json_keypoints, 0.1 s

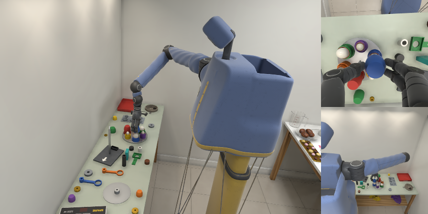R 535 -457 912, 0 0 -100, 20 98 0, 47, tips 0 -35 176, 15 35 178, -15 35 178. Base. Camera 407 1218 1979, -3 -89 -46, -100 -1 8
{"arm": {"points": [534.8, -456.8, 1032.3, 528.7, -489.8, 912.3, 541.9, -424.0, 912.3], "thumb": [0.0, -34.6, 176.1], "index": [15.2, 34.7, 178.0], "middle": [-15.2, 35.2, 177.7]}, "base": [0.0, 0.0, 0.000]}

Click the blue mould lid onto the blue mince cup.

{"arm": {"points": [535.7, -458.3, 1019.4, 531.3, -484.4, 899.5, 541.6, -433.2, 899.4], "thumb": [0.0, -10.2, 168.1], "index": [15.2, 14.1, 172.9], "middle": [-15.2, 14.7, 172.7]}, "base": [0.1, 0.0, 0.000]}
